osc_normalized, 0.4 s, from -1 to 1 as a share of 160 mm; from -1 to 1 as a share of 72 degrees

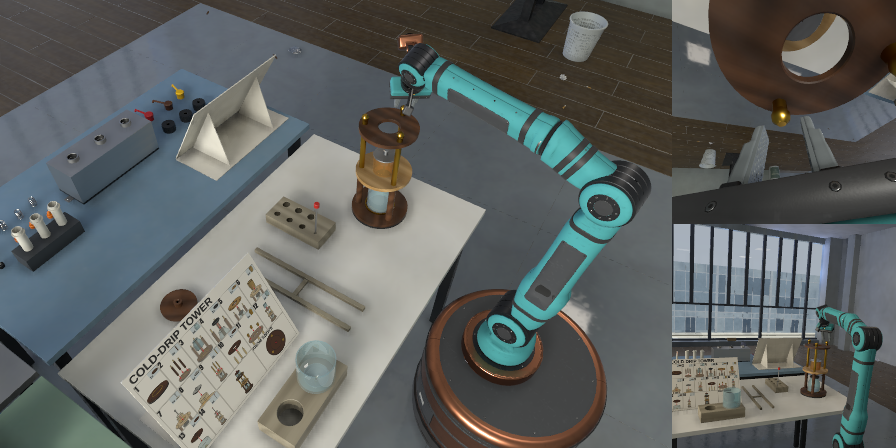R 607 -143 403, 31 -39 -87, 78 62 0, 37. Base. Camera 39 1045 1340, 37 -55 -75, -82 -58 2

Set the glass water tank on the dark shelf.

[-0.138, 0.502, 0.083, 0.029, 0.022, -0.001, -1.00, 0.000, 0.000, 0.000]
